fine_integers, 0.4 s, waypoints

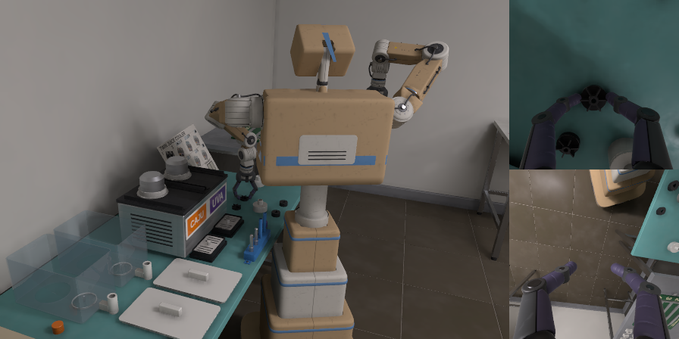R 350 -330 422, 9 -2 -100, 30 95 1, 52, tips 0 -35 146, 0 34 146. L 428 221 16, 16 2 -99, 8 -100 -1, 37, tips 0 26 146, 0 -27 146. Base. Camera -1353 368 868, 92 -10 -37, -10 -100 3
34957,-32965,42161,4604,30176,-102,5170,0,-3455,14574,0,3376,14641,42818,22143,1621,-31122,-1197,-2488,3665,0,2610,14583,0,-2715,14623,0,0,0

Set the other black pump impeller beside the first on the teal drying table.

34960,-32966,42161,4604,30176,-114,5176,0,-3474,14575,0,3399,14640,42776,22254,1490,-31098,-1199,-2484,4659,0,3239,14585,0,-3330,14662,-2,3,0
